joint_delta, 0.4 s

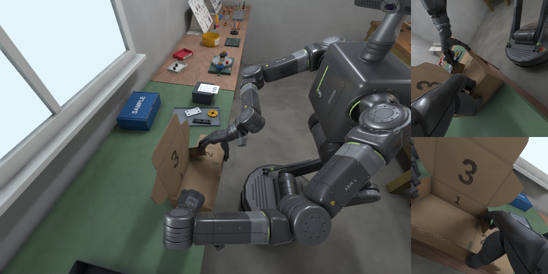R joints 73 -5 -86 86 27 -90 101, 477 163 859, 10 17 -98, 98 -16 7, 96, tips 18 -1 124, 22 111 121, 7 111 124, -17 99 121, -29 109 99. L joints 58 43 -27 51 87 -102 -114, 535 396 845, 23 -8 -97, 29 96 -1, 4, tips 16 -52 119, 23 -72 129, 4 -69 131, -10 -41 70, -21 -39 60. Torso joints 263. Base. Camera 457 626 1489, 8 -66 -74, -99 -12 0

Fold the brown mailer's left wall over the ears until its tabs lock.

R497499500491498500506499t501507501i500500500m491507497r502487501l501500500 L479506476563450535529496t499495498i499511498m500511497r500501501l500500500 B500500500
